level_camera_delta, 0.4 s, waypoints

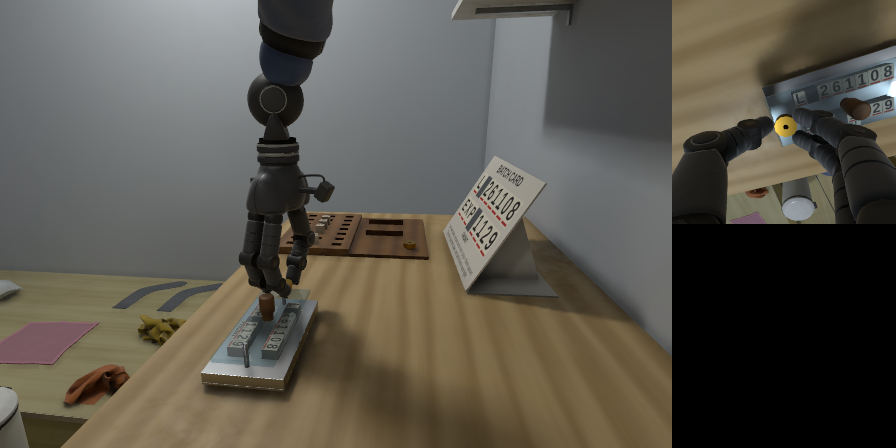R -84 259 612, -1 100 -1, -49 -1 -87, 22, tips 0 -24 176, 15 19 178, -15 22 177. Base. Camera 1122, 0 27 96, 100 1 0

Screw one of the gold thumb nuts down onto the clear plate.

R498500500501407501498t500500500i500495498m500500500 B500500500
